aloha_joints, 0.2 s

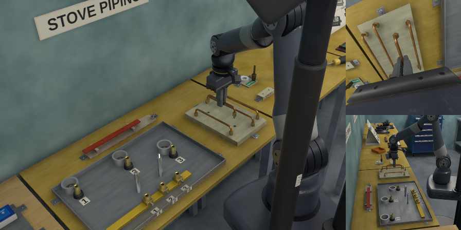R joints 2 24 96 0 60 -18, 458 -13 95, 0 0 -100, -27 96 0, 5. Torso joints 463. Base. Camera -467 599 842, 74 -34 -59, -45 -89 -5
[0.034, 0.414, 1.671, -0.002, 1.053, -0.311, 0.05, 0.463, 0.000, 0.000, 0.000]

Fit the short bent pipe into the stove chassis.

[-0.018, 0.327, 1.652, -0.003, 1.160, -0.176, 0.00, 0.463, 0.000, 0.000, 0.000]
